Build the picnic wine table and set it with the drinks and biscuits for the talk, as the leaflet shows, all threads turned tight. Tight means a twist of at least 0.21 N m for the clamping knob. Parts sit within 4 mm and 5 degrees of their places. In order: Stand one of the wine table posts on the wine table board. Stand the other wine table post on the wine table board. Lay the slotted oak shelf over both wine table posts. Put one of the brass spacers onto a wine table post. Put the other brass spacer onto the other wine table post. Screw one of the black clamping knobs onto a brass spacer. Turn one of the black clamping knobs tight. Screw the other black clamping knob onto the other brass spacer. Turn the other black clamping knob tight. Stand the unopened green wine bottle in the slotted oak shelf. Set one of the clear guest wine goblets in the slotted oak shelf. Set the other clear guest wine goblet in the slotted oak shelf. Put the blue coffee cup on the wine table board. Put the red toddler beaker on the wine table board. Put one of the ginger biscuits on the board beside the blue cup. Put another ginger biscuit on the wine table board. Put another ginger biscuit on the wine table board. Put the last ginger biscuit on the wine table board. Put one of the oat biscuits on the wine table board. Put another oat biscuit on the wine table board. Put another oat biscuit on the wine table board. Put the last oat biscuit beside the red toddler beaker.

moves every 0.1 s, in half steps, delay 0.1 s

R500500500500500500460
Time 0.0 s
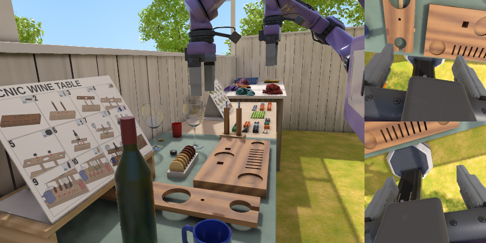C514 R581506476500600500543500590094e652475513 L513521418500600500543500590094e553449347

R497508515500500500460
R491524539500502500463
R483542570
R479558597500504500500
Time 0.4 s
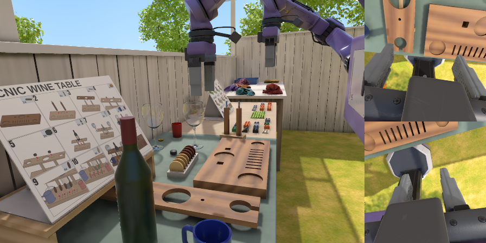C514 R579509481500600500543500590046e653478515 L513521418500600500543500590094e553449347

R475566613
R476570620500504500500
R474572621500504500500
R474572621500506500500
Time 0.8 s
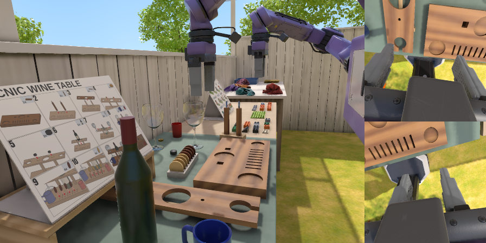C514 R575521501500600499545501589046e655486518 L513522419500600500543500590094e553449347

R471572620502508499500e490540512
R471574620503510501500e485534510
R471574620503510501500
R470574618501508502500
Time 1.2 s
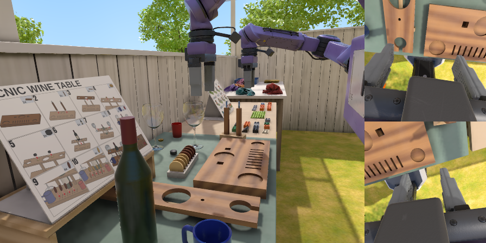C514 R570533521501600499550500587046e653492520 L513521419500600500543500590094e553448347

R473566605501506502500
R476556587
R484538559503504501500
R492520532
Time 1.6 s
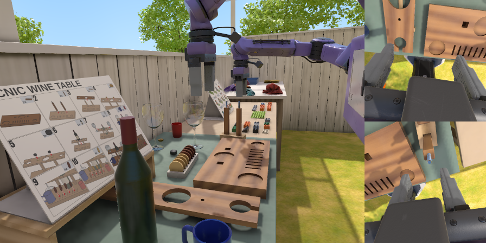C514 R566543536501600499552501585046e648494520 L513522419500600500543500590094e553448347

hold
R498500501501500502500
hold
hold
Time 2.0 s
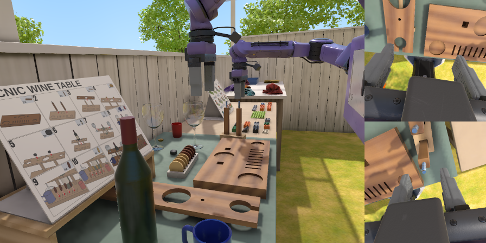C514 R566544538500600500553500585046e648494520 L513521418500600500543500590094e553448347

R496524500501500502500
R494552501
R496576500
R496584500
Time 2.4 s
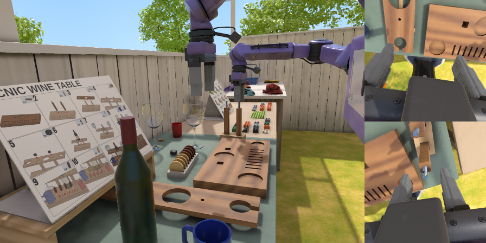C514 R565551538500600500553500585046e648495520 L513522418500600500543500590094e553448347

R498574501e497524504
R500558500
R502532499
R502514499
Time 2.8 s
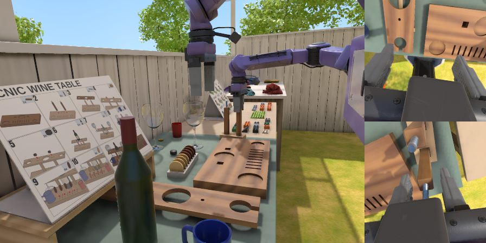C514 R565561538500600500553500585046e647498521 L513522419500600500543500590094e553449347

hold
hold
hold
R500500500500500500460
R500500500500500500460
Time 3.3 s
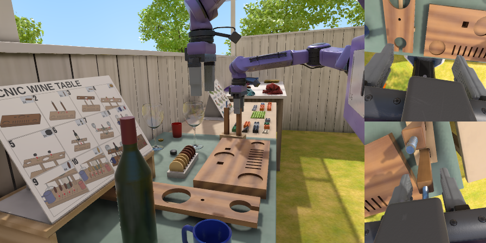C514 R565562538499600500553500585038e648499521 L513522419500600500543500590094e553449347

R500498500500500500462
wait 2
R499500498
R499488498
R499468498
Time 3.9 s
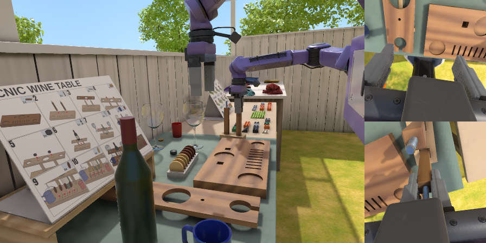C514 R565562538500600500553500585021e647499521 L513522419500600500543500590094e553449347

R498448496
R493438488500498500500
R485438467500494500500
R471446441500490500500
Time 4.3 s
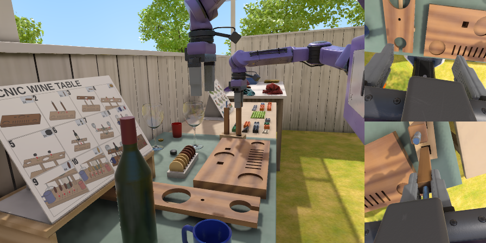C514 R565554537499600500552500585021e648497521 L513522419500600500543500590094e553449347

R459456415500488500500e470478495
R450466398500488500500e460478494
R447476388500488500500e451480492
R446484386500488500500
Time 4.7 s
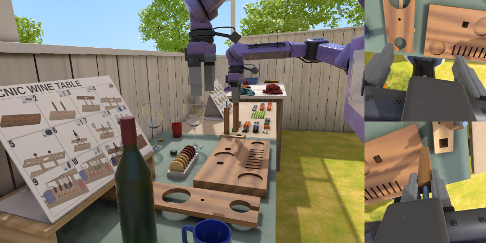C514 R558547523499600500546500589021e643493520 L513522419500600500543500590094e553448347

R445490384500488500500
R445494384500488500500
R449504389498488501500
R454518397498488501500e438490481
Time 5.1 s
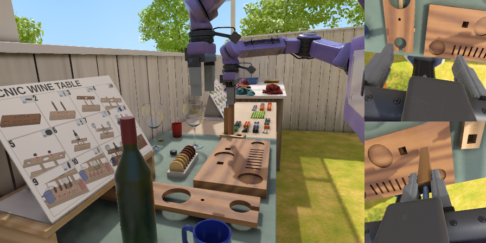C514 R547545501500600501539499592021e630487517 L513522419500600500543500590094e553449347

R465534421e450504486
R477544449500494500500e464512492
R489542476
hold
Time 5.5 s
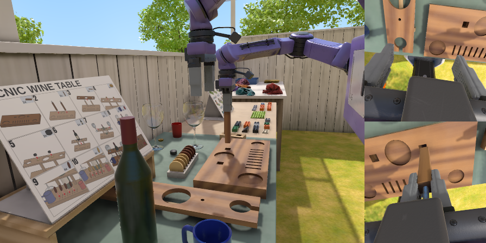C514 R543552491500600501535500594021e623488515 L513522419500600500543500590094e553449347

hold
hold
hold
R500502500
R500506500498500501500
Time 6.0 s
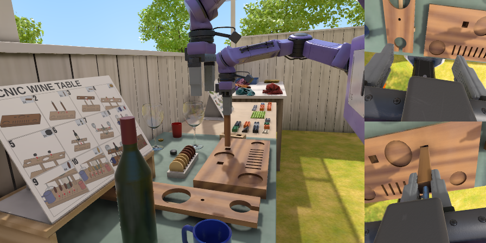C514 R543553490499600500535500594021e623488515 L513521419500600500543500590094e553449347

R502512499
R502514499
R502514499
R500514500
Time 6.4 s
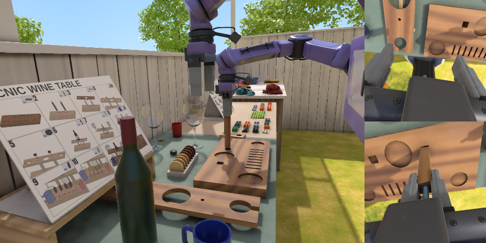C514 R543555490499600500535501594021e623489515 L513522419500600500543500590094e553449347

R500514500
R500514500
R500514500
R500514500
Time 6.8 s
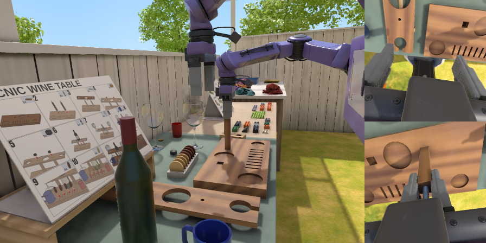C514 R543557490499600500535501594021e623490515 L513522419500600500543500590094e553449347

R500514500
R500514500
R502514499
R502514499
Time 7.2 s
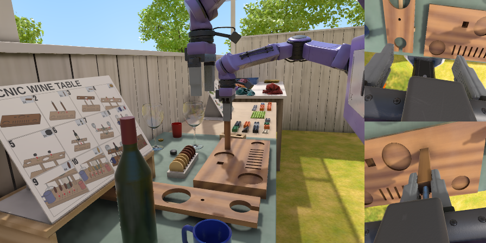C514 R543560490499600500535501594021e622491515 L513522419500600500543500590094e553449347

R500514500
R500510500
hold
hold
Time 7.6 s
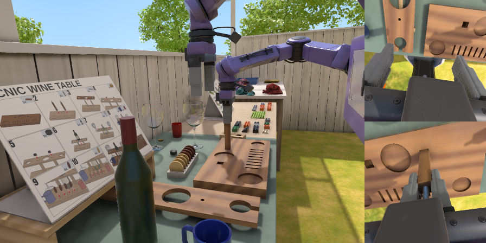C514 R543562490499600500535501594021e622492515 L513522419500600500543500590094e553449347

R500500500500500500525
hold
hold
hold
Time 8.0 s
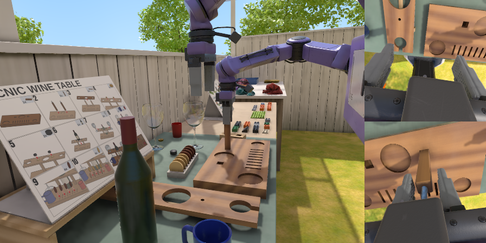C514 R543562490499600500535501594046e622492515 L513522419500600500543500590094e553449347

hold
R501484497e503500501
R500460500e504492500
R501430502e507476496
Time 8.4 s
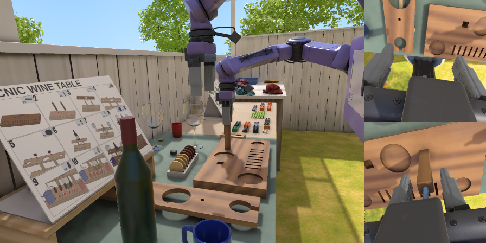C514 R543561490499600500535501594046e622491515 L513522419500600500543500590094e553449347

R501408506500502500500e511466494
R503402519500504500500e515464494
R504408537500506500500e519470497
R509426568499510498500e523482501
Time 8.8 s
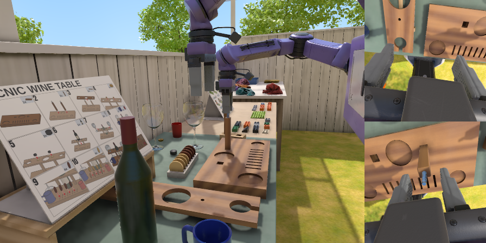C514 R543547492499600500536501593046e625486515 L513522418500600500543500590094e553449347

R515444596499512498500e531492506
R521466620501514497500e532504510
R524482630502514499500e529510512
R526500633502514499500e524516512
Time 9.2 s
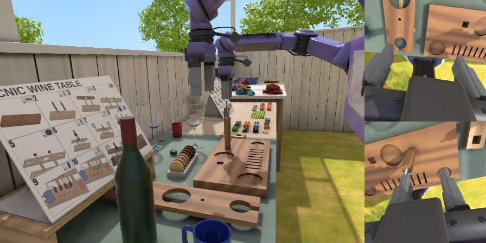C514 R545537508500600499543501590046e630486516 L513522419500600500543500590094e553449347

R526514633502512499500e517520511
R525526632502512499500e512524510
R524532630502510499500e506526508
R522534613502510499500
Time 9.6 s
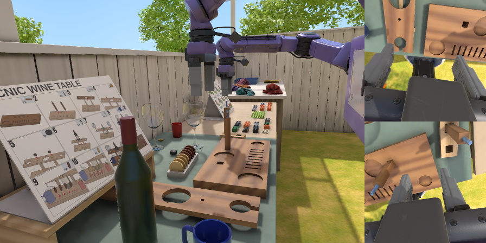C514 R549539528500600500549500587046e632488517 L513522418500600500543500590094e553449347

R517528591
R511520558503506501500
R504510529
hold
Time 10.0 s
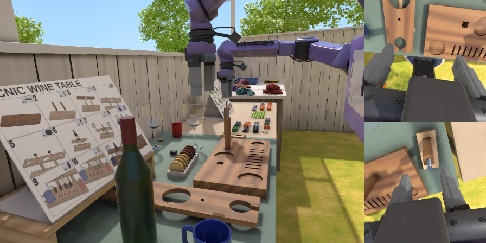C514 R552544545500600500553500585046e632492518 L513522419500600500543500590094e553449347

R501500502500500500500
hold
R500500500
hold
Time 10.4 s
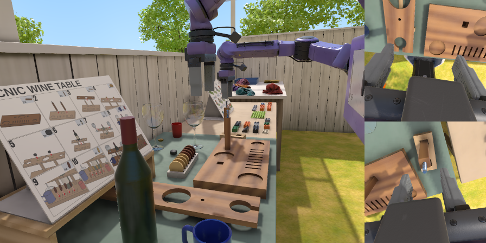C514 R553544546500600500553500585046e632492518 L513522419500600500543500590094e553449347

R497506499
R496530500501496502500
R494556501
R496576502
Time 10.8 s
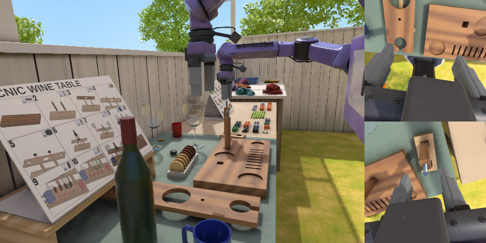C514 R552548546500600500552500585046e631493518 L513521418500600500543500590094e553449347

R496582502500498500500e496532505
R498570501
R500552500
R500528500
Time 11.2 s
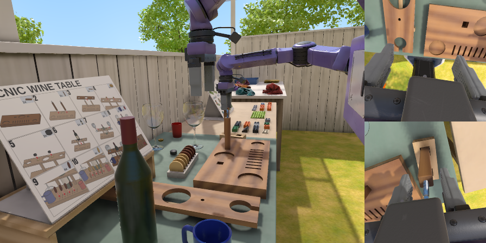C514 R551560546500600500551500586046e631497519 L513522419500600500543500590094e553449347

hold
hold
hold
R500500500500500500460
R500500500500500500460
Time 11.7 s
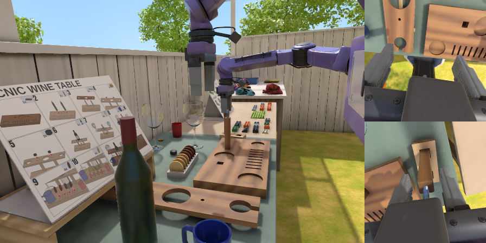C514 R551562546500600500551500586046e631498519 L513522419500600500543500590094e553449347

R502500499500500500465
hold
L499492498500502500500
R500500500 L496468493501510497500
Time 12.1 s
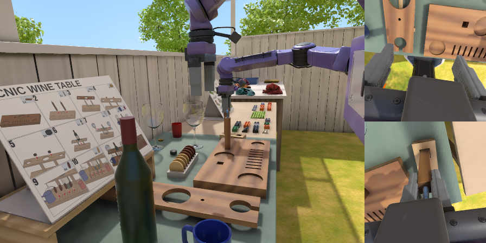C514 R552562546500600500551500586021e631498519 L513522419500600500543500590094e553449347

R500494500 L492438489502520495500
R500472500 L487406484502530492500
R497452495 L482384480503536489500
R491442480500498500500 L481374474503542489500
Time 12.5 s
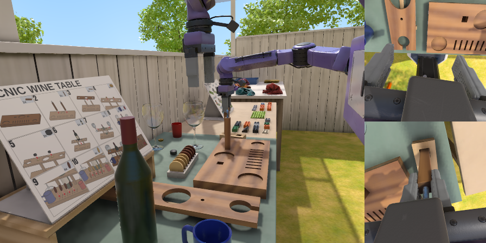C514 R552561546500600500551500586021e631497519 L512513417502600500551498586094e553449345

R482448458 L479378466502544490500
R468456427500496500500e488482495 L476392456502546492500e486506491
R456466401500494500500 L474410443502546495500e484508483
R449472384500492500500 L471434429503546496500
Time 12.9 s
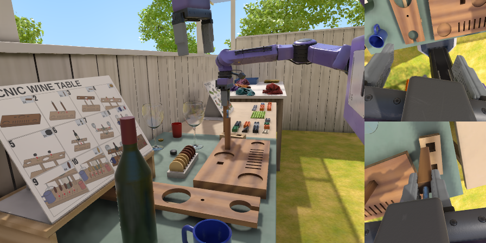C514 R549552540500600500550500586021e630494518 L509493412508600501570494571094e552449343

R445476375498492501500 L473456415502546499500
R445476373498494501500 L472480401503546501500
R447476372499494503500e454474477 L475502393506546503500
R450478373501494502500e450478475 L478524387508546507500
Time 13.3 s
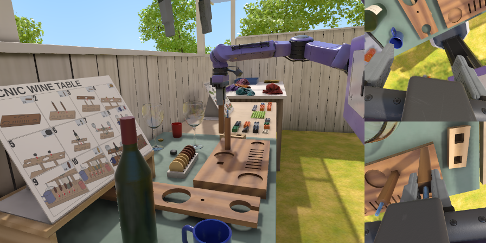C514 R539548518499600500546500589021e622489515 L503484397509600500588492546094e549451332

R453480371500492500500e448480471 L487544387512542510500
R459482368500492500500e446478467 L500564394516538512500
R467484366498492501500e450476466 L512582403520534512500
R477488365498494501500e454476465 L524592417523528513500
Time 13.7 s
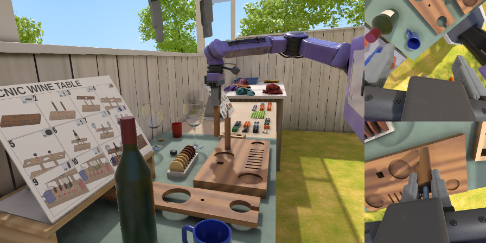C514 R532545499499600501543500590021e616486511 L501490381505600505596494526094e548457314

R486494364500494500500e456478465 L529594432523522513500e507618369
R495504364499492498500e456482465 L530582450519516510500e507614399
R499516367499492498500e455488463 L522564465514512506500e505596429
R503526374499492498500e458494464 L513536482508506502500e503558462
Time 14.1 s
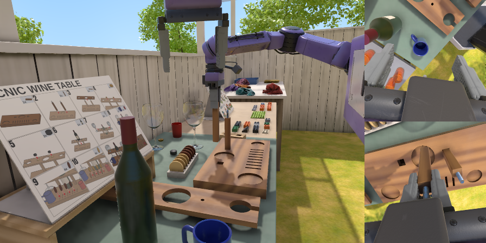C514 R529544473499600501539500592021e606482503 L506507367499598518600499510094e549479288

R503536392500494500500
R503544426
R502546458498498501500 L503500501
R502532483
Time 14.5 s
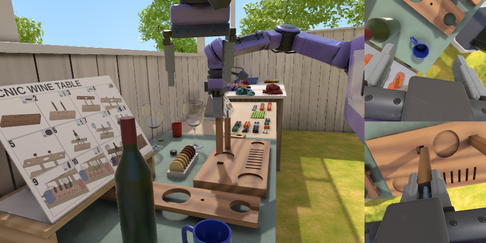C514 R529549457500600501536499593021e601481499 L507510365498598521600500508094e549482286

hold
hold
R500500500
hold
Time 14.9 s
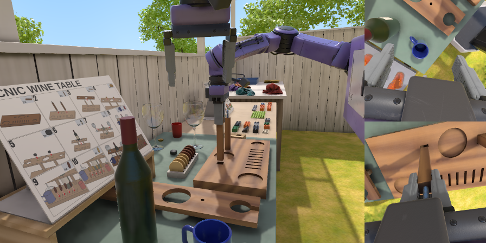C514 R529553455499600500536500593021e600483499 L507510366499598521600500508094e549482286

hold
R500504500
R498508501
R498512501
R497512499
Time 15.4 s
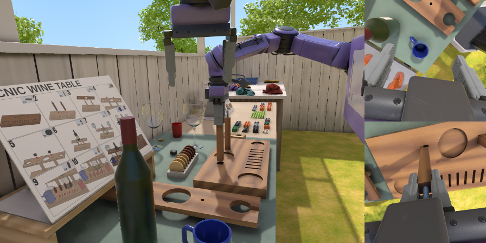C514 R529554455500600500536500593021e599483498 L507510366499598521600500508094e549482286

R499514498
R500514500
R500514500
R500514500
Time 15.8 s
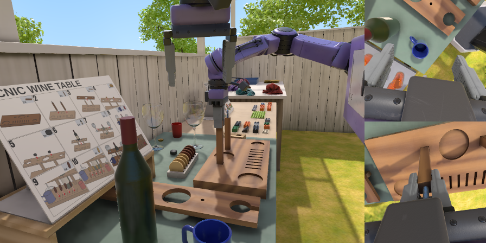C514 R529556455500600500535500593021e599484498 L507510366499598521600500508094e549482286

R500514500e497514504
R500514500
R501514502
R500514500
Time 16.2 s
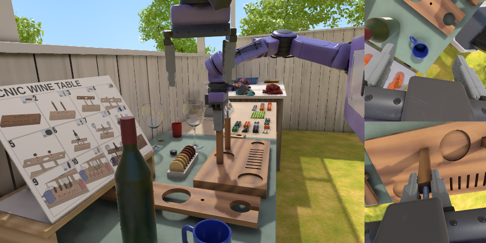C514 R529559455500600500536500593021e598486499 L507510366499598521600500508094e549482286

R500514500
R500514500
R500512500
R500510500
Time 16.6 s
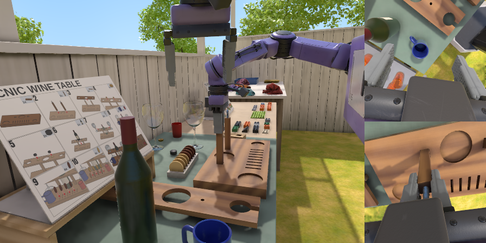C514 R529562455500600500536500593021e598487499 L507510365499598521600500508094e549482286

hold
hold
hold
R501500502499500498519 L500500500500500500460
L500500500500500500460
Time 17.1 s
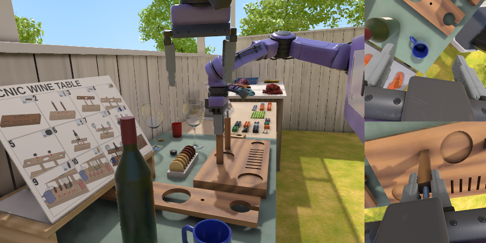C514 R529562455500600500536500593024e598487499 L507510365499598521600500508094e549482286

L500500500500500500460
R500500500 L500500500500500500482
hold
hold
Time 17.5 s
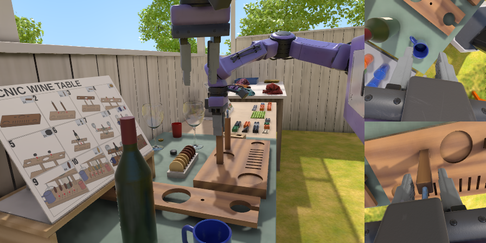C514 R529562455500600500535500594040e598488499 L507510365499598521600500508038e549482286

R500488500 L499510507498496501500
R500464500 L494528519498486501500
R503436501501498502500e514472501 L492552536496474500500
R505414504e518464500 L489572551495464498500
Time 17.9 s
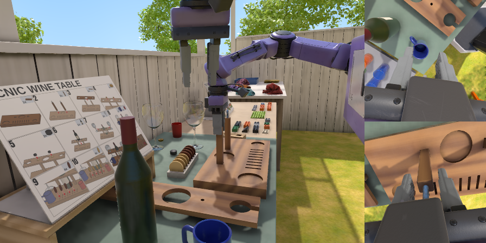C514 R529559455500600500535500594040e599485498 L506512367498598520599500512038e548482287

R513400511501496502500e528458505 L487586561493456499500
R525394525502492504500e544456515 L486594567493454499500
R543400543501486506500e568462534 L486594567495452498500
R562412560503482510500e587474549 L487594568494452497500
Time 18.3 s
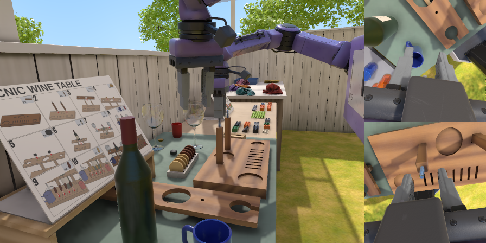C514 R531545456499600500534500594040e603480500 L504525376495599515594500533038e545479293

R575426576504478512500e604488558 L487592568494452497500
R581434584504478512500e613500559 L488592570494452497500
R581438588504478512500e617510553 L486590571494452497500
R580440591503478510500e616520547 L486588571494452494500
